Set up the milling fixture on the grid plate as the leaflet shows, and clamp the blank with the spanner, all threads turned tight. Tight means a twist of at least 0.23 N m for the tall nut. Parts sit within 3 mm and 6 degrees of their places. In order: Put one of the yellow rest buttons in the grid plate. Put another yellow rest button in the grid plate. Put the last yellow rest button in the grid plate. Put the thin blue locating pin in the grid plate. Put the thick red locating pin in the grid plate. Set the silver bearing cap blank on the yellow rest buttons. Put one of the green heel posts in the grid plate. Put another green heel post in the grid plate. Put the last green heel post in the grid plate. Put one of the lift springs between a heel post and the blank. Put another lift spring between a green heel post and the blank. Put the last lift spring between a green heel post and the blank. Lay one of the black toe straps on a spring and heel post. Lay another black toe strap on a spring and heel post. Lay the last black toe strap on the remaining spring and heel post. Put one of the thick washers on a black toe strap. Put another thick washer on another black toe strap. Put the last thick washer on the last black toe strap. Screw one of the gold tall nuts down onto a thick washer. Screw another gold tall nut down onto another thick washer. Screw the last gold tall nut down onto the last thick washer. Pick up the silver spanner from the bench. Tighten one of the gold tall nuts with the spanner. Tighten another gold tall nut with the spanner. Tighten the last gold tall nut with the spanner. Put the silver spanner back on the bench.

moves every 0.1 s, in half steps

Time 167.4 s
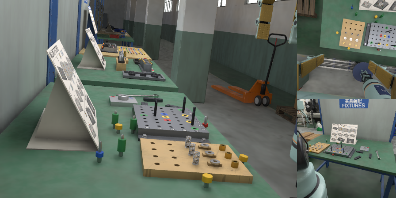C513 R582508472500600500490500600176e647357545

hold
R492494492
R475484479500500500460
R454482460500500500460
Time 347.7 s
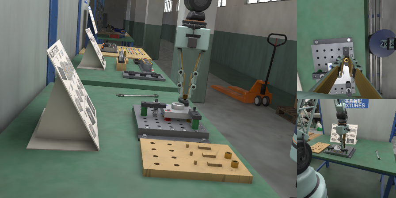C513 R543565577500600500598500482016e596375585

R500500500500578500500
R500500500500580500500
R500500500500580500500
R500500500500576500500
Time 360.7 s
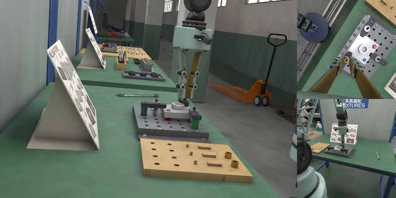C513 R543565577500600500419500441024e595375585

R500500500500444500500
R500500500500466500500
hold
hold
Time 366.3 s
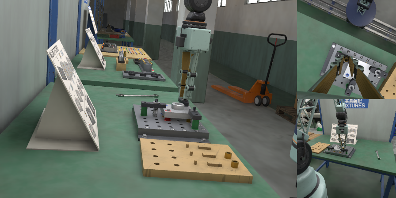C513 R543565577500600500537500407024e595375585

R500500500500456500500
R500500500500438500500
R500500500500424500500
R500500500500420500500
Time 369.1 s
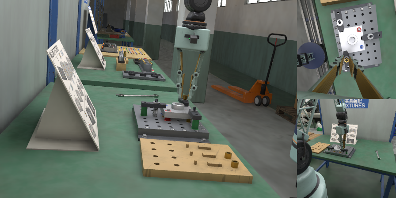C513 R543565577500600500402500522024e595375585

R500500500500420500500
R500500500500418500500
R500500500500420500500
R500500500500420500500
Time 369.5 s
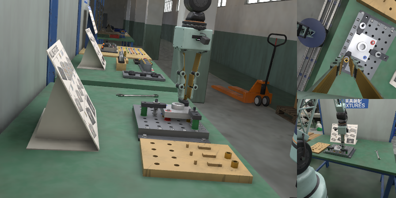C513 R543565577500600500411500454024e595375585

R500500500500430500500
R500500500500444500500
R500500500500468500500
R500500500500490500500
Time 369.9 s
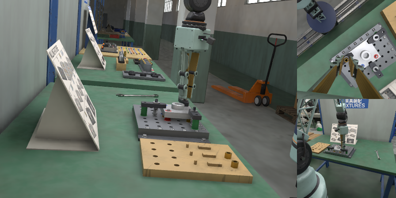C513 R543565577500600500438500422024e595375585

hold
R500500500500500500490
hold
hold
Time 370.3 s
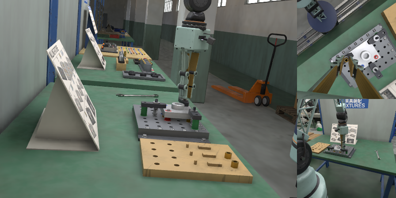C513 R543565577500600500439500421017e595375585

R498500500
hold
R498500500500502500496
hold
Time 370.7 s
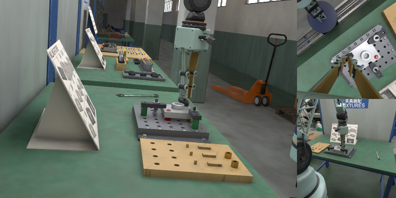C513 R543565577500600500438500422016e595375585

hold
R498500500500520502500
R498500500500544502500
R498500500500562500500
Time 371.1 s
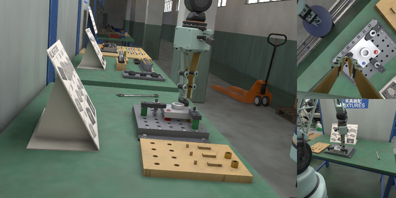C513 R543565577500600500426500433016e595375585

R498500500500574500500
R498500500500582500500
R500500500500582500500
R500500500500582500500
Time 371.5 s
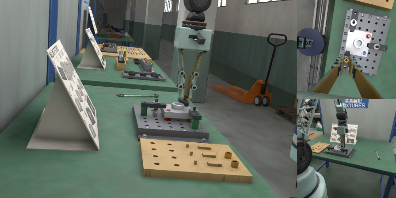C513 R543565577500600500401500485016e595375585

R500500500500582500500
R500500500500582500500
R500500500500580500500
R500500500500580500500
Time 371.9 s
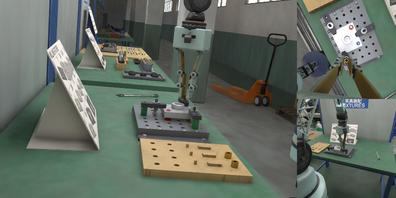C513 R543565577500600500411500546016e595375585

R500500500500580500500
R500500500500582500500
R500500500500582500500
R502500500500580500500
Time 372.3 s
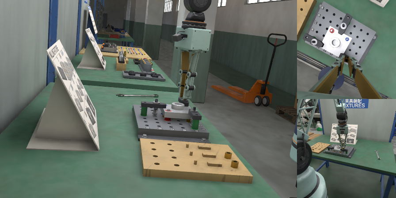C513 R543565577500600500455500589016e595375585

R502500500500580500500
R502500500500582500500
R502500500500582500500
R502500500500580500500
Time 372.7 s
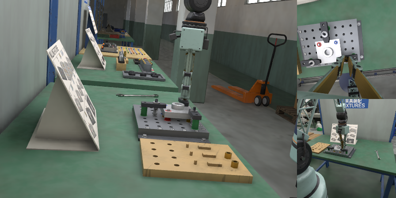C513 R543565577500600500516500599016e595375585

R502500500500580500500
R502500498500580500500
R502500498500580500500
R500500498500580500500
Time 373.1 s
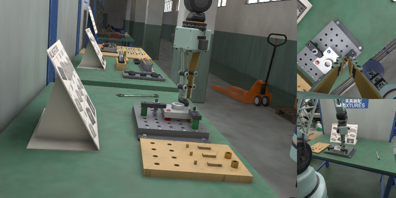C513 R543565577500600501570500571016e595375585

R500500498498582500500
R500500498498582500500
R500500498498580500500
R500500498500580500500
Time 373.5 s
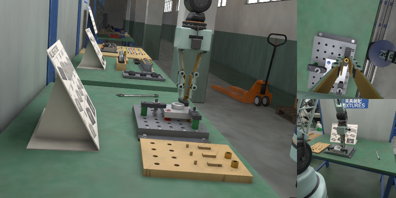C513 R543566578500600500600500509016e595375585

R500500498500580500500
R500500498498580500500
R500500498498582500500
R500500498500582500500
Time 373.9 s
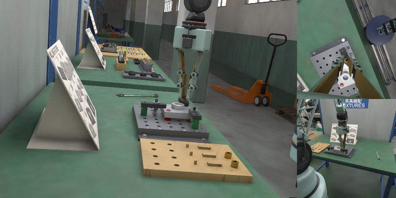C513 R543566577500600500586500449016e595375585

R500500498500580500500
R500500498498578500500
R500500498498570500500
R498500498500556500510
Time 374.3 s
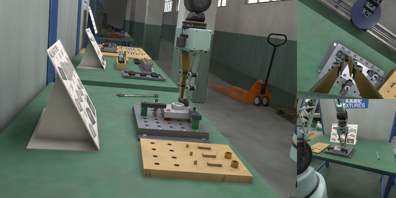C513 R543566577500600500545500411016e595375585

R498500498500532500507
hold
hold
hold
hold
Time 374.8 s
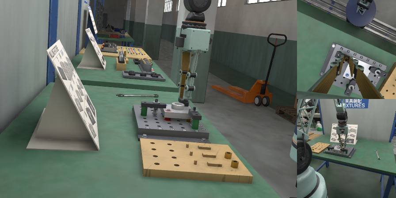C513 R543566577500600500537500407024e595376585

R500500500500480500500
R500500500500456500500
R500500500500438500500
R500500502500424500500
